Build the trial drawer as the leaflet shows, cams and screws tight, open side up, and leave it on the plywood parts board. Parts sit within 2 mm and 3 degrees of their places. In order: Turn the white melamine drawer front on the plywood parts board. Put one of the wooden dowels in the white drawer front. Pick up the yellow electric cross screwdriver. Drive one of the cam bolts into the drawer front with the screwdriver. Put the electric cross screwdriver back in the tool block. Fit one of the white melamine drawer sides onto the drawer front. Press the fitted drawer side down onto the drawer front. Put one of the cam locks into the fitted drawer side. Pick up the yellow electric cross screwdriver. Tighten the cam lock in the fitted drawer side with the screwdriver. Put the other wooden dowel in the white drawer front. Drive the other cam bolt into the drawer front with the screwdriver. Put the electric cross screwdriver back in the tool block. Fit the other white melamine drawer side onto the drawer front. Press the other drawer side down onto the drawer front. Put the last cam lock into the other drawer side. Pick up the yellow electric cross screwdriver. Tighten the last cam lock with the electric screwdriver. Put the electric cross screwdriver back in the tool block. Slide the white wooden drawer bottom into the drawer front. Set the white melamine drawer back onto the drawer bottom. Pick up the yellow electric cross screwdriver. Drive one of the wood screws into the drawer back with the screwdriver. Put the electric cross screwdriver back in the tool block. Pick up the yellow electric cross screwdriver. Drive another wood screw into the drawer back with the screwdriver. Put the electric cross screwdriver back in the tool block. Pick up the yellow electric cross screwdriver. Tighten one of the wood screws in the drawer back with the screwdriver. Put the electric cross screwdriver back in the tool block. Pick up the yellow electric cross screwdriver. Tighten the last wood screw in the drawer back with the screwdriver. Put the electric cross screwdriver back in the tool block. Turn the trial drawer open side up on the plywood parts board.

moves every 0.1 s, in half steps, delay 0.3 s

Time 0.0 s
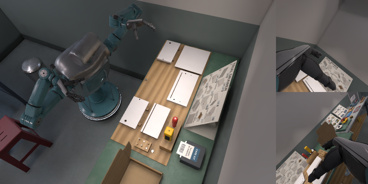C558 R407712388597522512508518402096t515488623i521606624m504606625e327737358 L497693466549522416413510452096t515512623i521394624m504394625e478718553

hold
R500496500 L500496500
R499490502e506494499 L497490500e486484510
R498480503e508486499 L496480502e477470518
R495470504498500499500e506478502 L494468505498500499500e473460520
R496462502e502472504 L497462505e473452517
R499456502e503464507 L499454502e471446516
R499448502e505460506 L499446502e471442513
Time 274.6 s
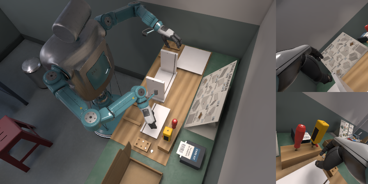C558 R504759349529595492504490401013t515527624i515566625m506543574e428707339 L539718461540587470431550552066t515494625i521413625m504413625e479713553

R479548426506542492500e491518499
R481544430505540493500e493522503
R485536442503532495500e497520505
R489526457503524495500e499514504
R493514478
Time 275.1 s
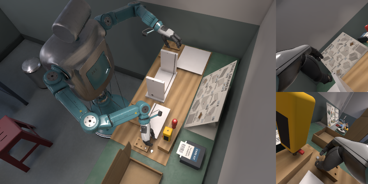C558 R498772328530594486465497406014t515526624i515566625m506544574e425714338 L539718461540587470431550552066t515494625i521413625m504413625e479713553

R497504493500504500500
hold
R502500501500500500500
R502502501
R500516500
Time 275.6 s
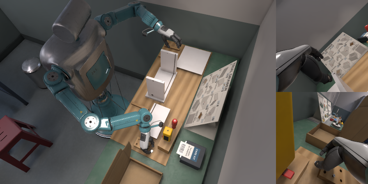C558 R496777320530594483452500412014t515526624i515566625m506544574e424717339 L539718461540587470431550552066t515494625i521413625m504413625e479713553

R498528499
R498530499
R500524500
R499516502
hold
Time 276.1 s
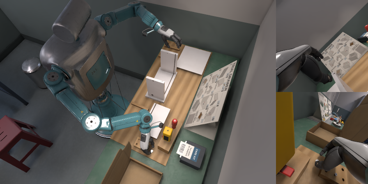C558 R496781320530594483452500412014t515526624i515566625m506544574e425718339 L539718461540587470431550552066t515494625i521413625m504413625e479713553

hold
hold
R500506500
R500514500
R500518500
R500516500
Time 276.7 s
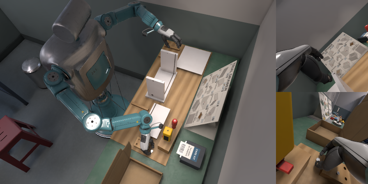C558 R496784320530594483452500412014t515526624i515566625m506544574e425720340 L539718461540587470431550552066t515494625i521413625m504413625e479713553

R498510499
hold
hold
hold
R498502499t500502500i500498500
